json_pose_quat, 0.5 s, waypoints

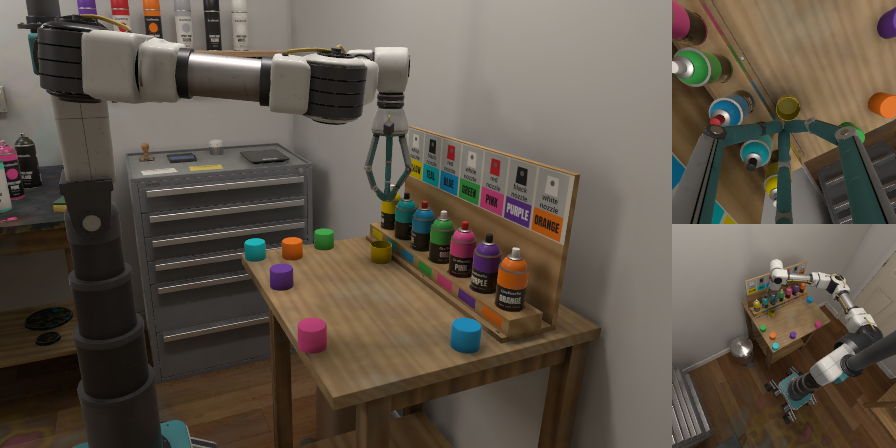R 634 -86 1018, 0 0 -100, -49 87 0, 1, tips 0 -8 199, 6 3 200, -5 3 200. Base. Camera 50 -1131 1364, 38 87 -33, 92 -40 1
{"arm": {"position": [0.634, -0.086, 1.018], "rotation": [0.001, 0.255, -0.967, 0.000], "gripper": 0.001, "thumb": [0.000, -0.008, 0.199], "index": [0.006, 0.003, 0.200], "middle": [-0.005, 0.003, 0.200]}, "base": [0.000, 0.000, 0.000]}

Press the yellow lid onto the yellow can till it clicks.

{"arm": {"position": [0.633, -0.082, 0.979], "gripper": 0.041, "thumb": [0.000, -0.029, 0.199], "index": [0.025, 0.015, 0.199], "middle": [-0.025, 0.014, 0.199]}}
